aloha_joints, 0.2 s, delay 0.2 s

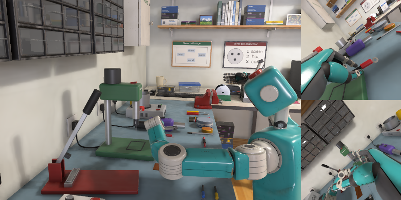R joints 90 47 -15 108 -78 66 -75, 316 -95 341, -12 99 11, 98 13 -11, 63, tips 10 -8 81, 14 69 82, 3 70 83, -8 70 80, -19 69 68. L joints 91 56 -70 85 111 -40 -10, 473 136 90, 22 -50 -84, -77 44 -47, 3, tips 11 -18 83, 11 -34 83, 4 -29 45, -7 -27 40, -14 -26 36. Torso joints 233. Camera -302 754 455, 80 -56 -22, -57 -82 1
[1.588, 0.976, -1.216, 1.483, 1.941, -0.706, -0.183, 0.05, 0.011, -0.018, 0.083, 0.011, -0.034, 0.083, 0.004, -0.029, 0.045, -0.007, -0.027, 0.040, -0.014, -0.026, 0.036, 1.567, 0.827, -0.255, 1.889, -1.361, 1.144, -1.308, 1.00, 0.010, -0.008, 0.081, 0.014, 0.069, 0.082, 0.003, 0.070, 0.083, -0.008, 0.070, 0.080, -0.019, 0.069, 0.068, 0.233]

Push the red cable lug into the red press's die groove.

[1.558, 1.279, -1.233, 1.670, 1.737, -0.552, 0.080, 0.00, 0.012, -0.026, 0.081, 0.012, -0.030, 0.081, 0.004, -0.029, 0.046, -0.007, -0.027, 0.040, -0.013, -0.026, 0.036, 1.567, 0.826, -0.256, 1.888, -1.362, 1.144, -1.309, 1.00, 0.010, -0.008, 0.081, 0.014, 0.069, 0.082, 0.003, 0.070, 0.083, -0.008, 0.070, 0.080, -0.019, 0.069, 0.068, 0.233]
